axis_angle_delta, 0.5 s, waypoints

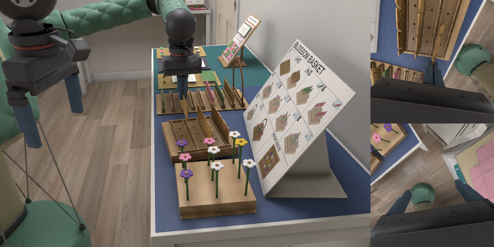R 645 -362 266, 0 0 -100, 0 -100 0, 110. L 733 98 124, -1 1 -100, -91 -42 0, 1. Camera 985 -756 516, -24 84 -48, 96 26 -3

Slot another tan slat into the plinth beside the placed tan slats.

right position: 0.0 0.0 0.1; rotation: 0.57 -0.20 0.79 0.1
left position: 3.8 -7.0 -2.0; rotation: -0.07 -0.13 0.99 1.6; gripper: 0.0
